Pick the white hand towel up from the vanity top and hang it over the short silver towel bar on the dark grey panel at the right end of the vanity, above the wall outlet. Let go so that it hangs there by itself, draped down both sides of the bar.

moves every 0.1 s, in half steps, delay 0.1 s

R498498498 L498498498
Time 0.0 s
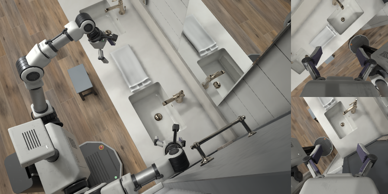C569 R519760298493586551599510497096e451723237 L450748404534594490472500404096e368719367

R496500501500498500500 L503506497500502498500
R491504504502496502500 L511518493496504493500
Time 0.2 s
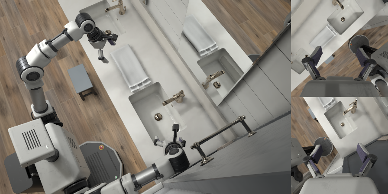C569 R519760298493586551599510497096e451723237 L450748404534594490472500404096e368719367

R486510511504492501500 L526536490491508488500
R479514517509488502500 L542554486487512480500
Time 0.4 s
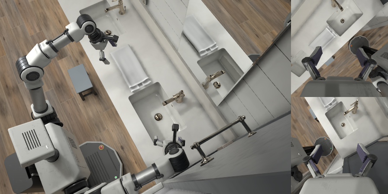C569 R518761299491585552599511500096e451723238 L453752403538592486469498405096e368720368

R476518522511486504500 L552566486486512472500
R475520524511486504500 L555572488485508469500
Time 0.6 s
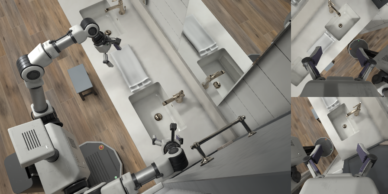C569 R515763302487582555599512506096e451723238 L459760401545587479464496407096e368720370

R472520523511486504500 L554572494484504467500
R470520523513484503500 L553574500486498464500
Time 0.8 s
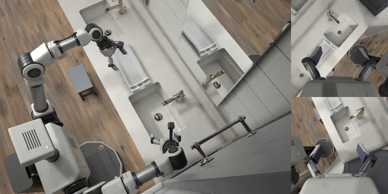C569 R513765304484581557599513510096e451723238 L464766400552582475462496408096e368721372

R470520523513484503500 L553576509490492463500
R472522523513486503500 L551578517492486465500
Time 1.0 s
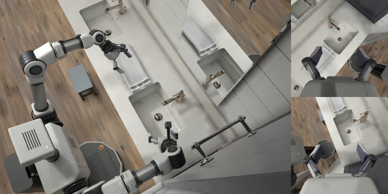C569 R510767307480578559598513516096e451723239 L470774401562573471462496407096e368722375

R472522521515488503500 L545586525493480471500
R472520521515488503500 L538588532495474477500
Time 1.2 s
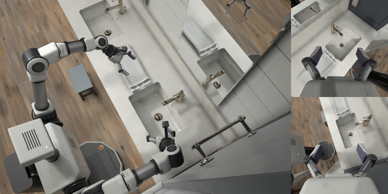C569 R508770309476575562597513522096e450723240 L475783403572564473467497406096e370724380

R470520521515488503500 L531592536498472480500
R470522521515488503500 L523596540501472485500
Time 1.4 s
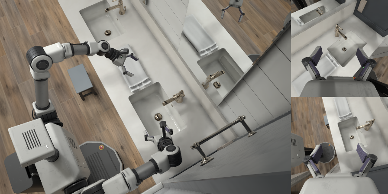C569 R504773313471570566595513528096e450723241 L481795408580556481479498402096e374729386

R469522519517490502500 L515598540503472493500
R469522519517490502500 L508602537503472497500
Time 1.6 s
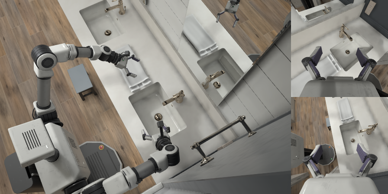C569 R502775315469567567594512532096e450723241 L482803411583554487486498401096e376730388

R469522517519492502500 L499604533502474502500
R467524518519492502500 L492604530501476506500
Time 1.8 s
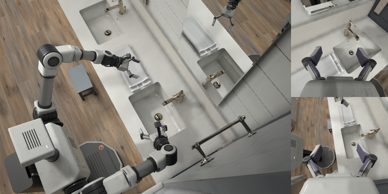C569 R498777317466562571593510536096e450723242 L483814415584554496495499400096e380734391

R467526518518494500500 L485606526502478508500
R469526519518496500500 L482604522502480510500
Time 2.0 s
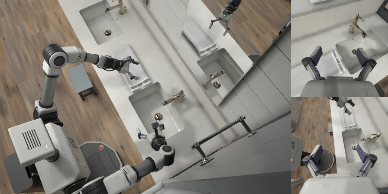C569 R495780319464557574592508539096e449723243 L482826419583556502504499400096e385738394

R471526517518498500500 L477602515501482512500
R472528514518500498500 L476598510499484515500
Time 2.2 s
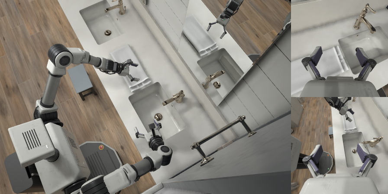C569 R491784322463550578591504540096e449723244 L480840421579560509512500401096e391745398

R476524510516500498500 L477578505499486513500
R482516504510500500500 L482552502500490508500
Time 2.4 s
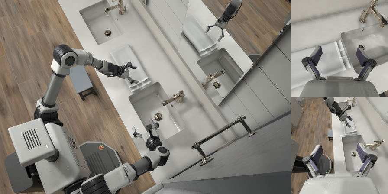C569 R489787323464547581592502540096e448723245 L478848422577563512516500401096e393747399

R490508500 L487528499
R495502497502500500500 L495508497500498502500
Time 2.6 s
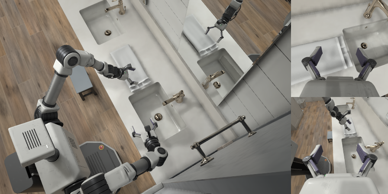C569 R488788324464544582592500540096e448723246 L476853422575565514519500402096e396750401

hold
hold
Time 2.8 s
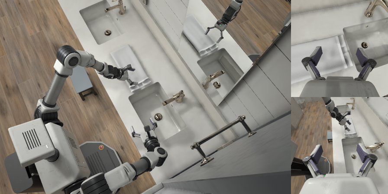C569 R488788324464544582592500540096e449723246 L476853422574565515519500402096e396750400

hold
hold
R498498498 L498498498
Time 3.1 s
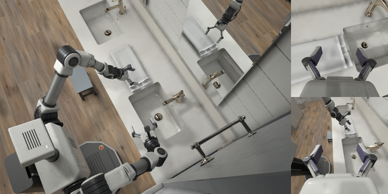C569 R488788324464544582592500540096e449723246 L476853422574565515519500402096e396750400

R495496497 L497496497
hold
hold
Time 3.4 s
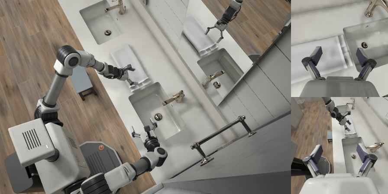C569 R488788324464544582592500540096e448723245 L476853422574565515519500402096e396750400

L498498498
hold
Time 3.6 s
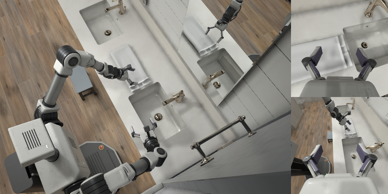C569 R487788324464544582592500540096e448723245 L476853422574565515519500402096e396750400

L498500498
L500508500500500502500
L505522503501500504488
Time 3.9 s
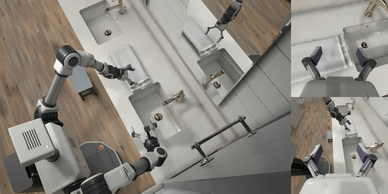C569 R487788324464544582592500540096e448723245 L476854423574566515519500402096e397751400

L510542506503498505500
R500500498 L512556510503496505482
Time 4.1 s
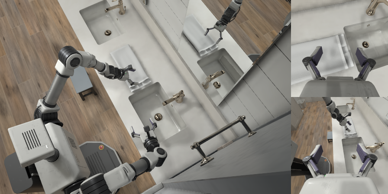C569 R487788324464544582592500540096e448723245 L477856423573567515519501402088e398752400

L512560510503496505500
L508558508503496505500
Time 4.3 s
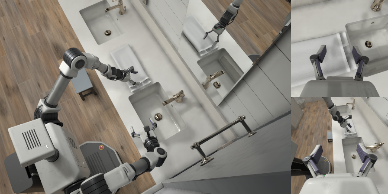C569 R488788324464544582592500540096e448723245 L479865425571569517521503402076e405758400

L503548505
L500540502
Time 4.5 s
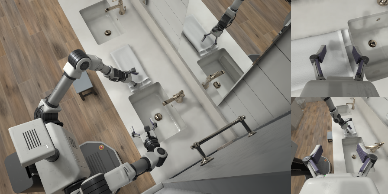C569 R488788324464544582592500540096e448723245 L480871426570569518522504403076e408762401

L500532498
L498528498
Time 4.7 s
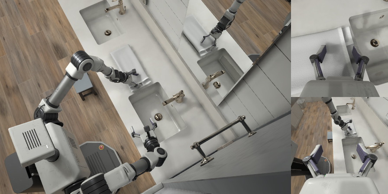C569 R487788324464544582592500540096e448723245 L480874426570569518522504403076e409764401

L498520498
L498514498500500502490
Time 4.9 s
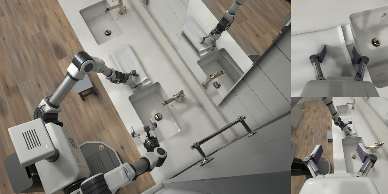C569 R487788324464544582592500540096e448723245 L480876426570569519522504403077e411767402

L496512499500500502490
L493510504500500502490
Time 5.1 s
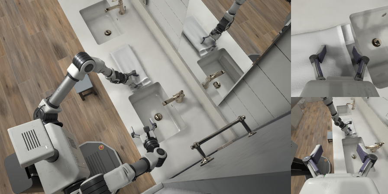C569 R487788323464544582592500540096e448723245 L480876426570569519522505403074e411767402

L492510510500502502490
L491510514501502504490
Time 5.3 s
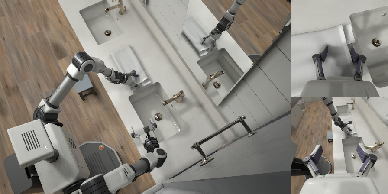C569 R487788323464544582592500540096e449723246 L479876426570569519522505403068e411767402

L489508517503502503490
L489508517505502505490
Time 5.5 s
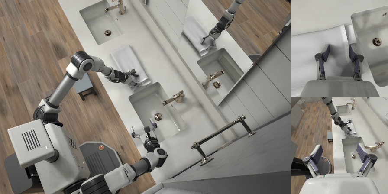C569 R487788323464544582592500540096e449723246 L479875428570569519521505402058e409767403

L489508517507504505490
L492510518509504504490
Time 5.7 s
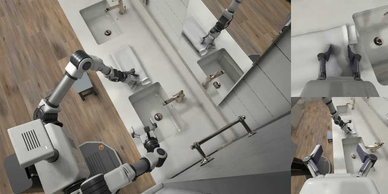C569 R487788323464544582592500540096e449723246 L478875430570569519520507402049e407767405

L494510518507504505490
L494510518503502503490
